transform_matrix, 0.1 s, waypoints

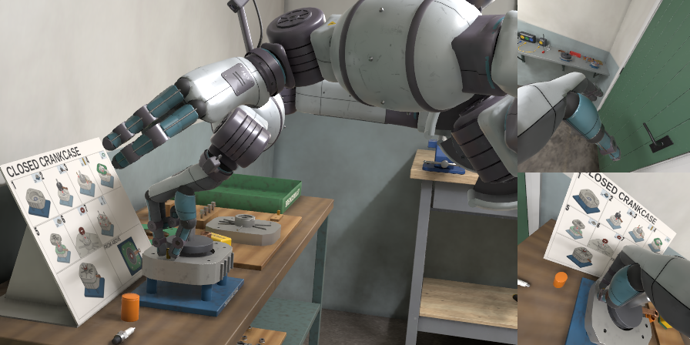R 635 147 972, 4 -1 -100, 98 -21 4, 0, tips 21 44 153, 25 67 155, 9 56 78. L 531 590 1237, 79 5 -61, 9 -100 3, 119, tips 21 14 152, 30 -130 154, 6 -130 154. Base. Camera 157 1553 1380, 22 -96 -17, -97 -23 7
right matrix: 0.212 0.976 0.044 0.635 0.977 -0.212 -0.006 0.147 0.003 0.044 -0.999 0.972; gripper: 0.000; thumb: 0.021 0.044 0.153; index: 0.025 0.067 0.155; middle: 0.009 0.056 0.078
left matrix: 0.606 0.087 0.791 0.531 0.079 -0.996 0.049 0.590 0.792 0.033 -0.610 1.237; gripper: 0.119; thumb: 0.021 0.014 0.152; index: 0.030 -0.130 0.154; middle: 0.006 -0.130 0.154
base: 0.000 0.000 0.000

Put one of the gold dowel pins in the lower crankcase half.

right matrix: 0.212 0.976 0.044 0.635 0.977 -0.212 -0.006 0.147 0.003 0.044 -0.999 0.971; thumb: 0.023 0.055 0.150; index: 0.027 0.055 0.151; middle: 0.009 0.056 0.079
left matrix: 0.606 0.087 0.791 0.531 0.079 -0.996 0.049 0.590 0.792 0.033 -0.610 1.238; thumb: 0.021 0.013 0.152
